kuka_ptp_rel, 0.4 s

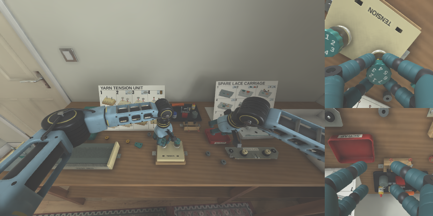R joints 61 72 -58 129 -114 84 143, 469 -267 183, 42 0 -91, 0 100 0, 30, tips 19 -23 131, 19 23 131, -19 23 131, -19 -23 131. L joints 85 14 -94 85 -95 84 -166, 467 -6 94, 0 0 -100, -54 84 0, 8, tips 19 12 130, 19 -12 131, -19 -14 131, -19 13 131. Torso joints 683. Base. Head 0 40. Camera 139 -2 598, 76 0 -65, 0 -100 0

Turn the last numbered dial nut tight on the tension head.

R: GRIP(30.2)
L: PTP_REL {A1 -0.14, A2 -0.07, A3 0.16, A4 -0.15, A5 -0.10, A6 0.20, A7 7.43}
L: GRIP(6.4)
L: SET_thumb({thumb_x -0.5, thumb_y 5.8, thumb_z 1.8})
L: SET_index({index_x 0.0, index_y -6.8, index_z 1.6})
L: SET_middle({middle_x 0.0, middle_y -6.3, middle_z 1.7})
L: SET_ring({ring_x 0.0, ring_y 6.8, ring_z 2.0})
